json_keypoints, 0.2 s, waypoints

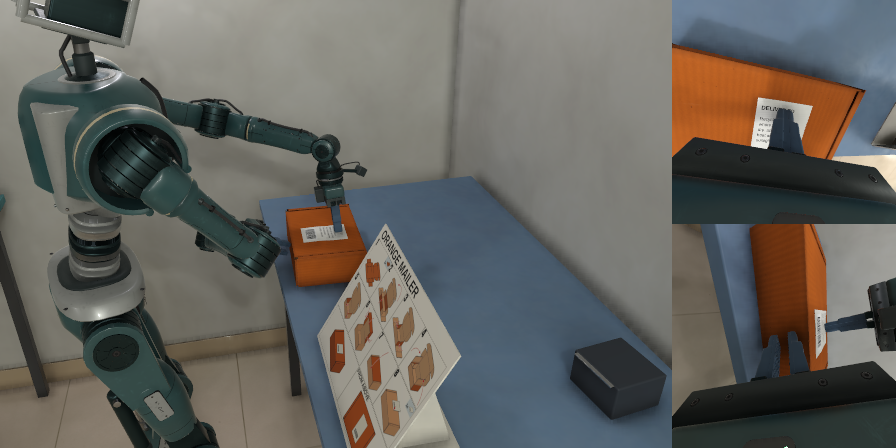R 424 83 833, 91 1 -42, 42 0 91, 13. L 561 41 875, 3 -20 -98, -33 -93 18, 0. Base. Camera -100 -1235 1649, 40 79 -47, 88 -47 -2
{"right": {"points": [315.0, 81.0, 883.4, 416.9, 82.5, 817.9, 430.8, 82.5, 847.9]}, "left": {"points": [557.1, 64.6, 993.0, 557.6, 31.7, 877.2, 564.2, 50.2, 873.7]}, "base": [0.0, 0.0, 0.000]}

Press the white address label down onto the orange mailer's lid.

{"right": {"points": [317.0, 79.3, 882.6, 419.2, 81.7, 817.6, 433.2, 81.8, 848.3]}, "left": {"points": [532.3, 74.1, 986.1, 530.6, 40.9, 870.3, 537.4, 60.3, 866.5]}, "base": [-0.1, 0.4, 0.000]}
